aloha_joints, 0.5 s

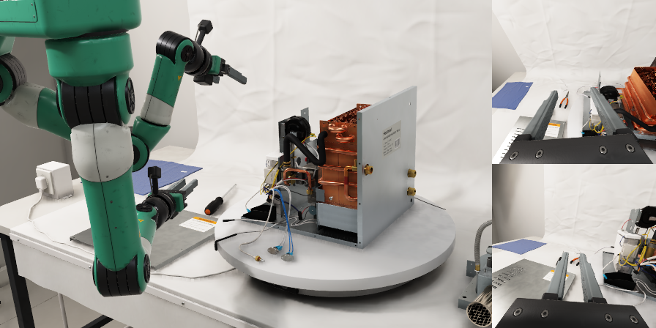R joints -48 -5 101 -75 -21 -106, 379 94 210, 89 46 0, 46 -89 0, 21. L joints -39 49 109 128 103 18, 493 39 458, 86 30 -42, 33 -95 0, 65. Torso joints 291. Base. Camera -449 -1015 689, 65 70 -30, 72 -69 -6
[-0.686, 0.861, 1.906, 2.229, 1.795, 0.321, 0.81, -0.830, -0.093, 1.759, -1.307, -0.360, -1.852, 0.27, 0.291, 0.000, 0.000, 0.000]

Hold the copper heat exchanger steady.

[-0.685, 0.859, 1.911, 2.229, 1.796, 0.317, 0.81, -0.835, -0.091, 1.756, -1.312, -0.364, -1.846, 0.27, 0.291, 0.013, -0.131, -0.061]
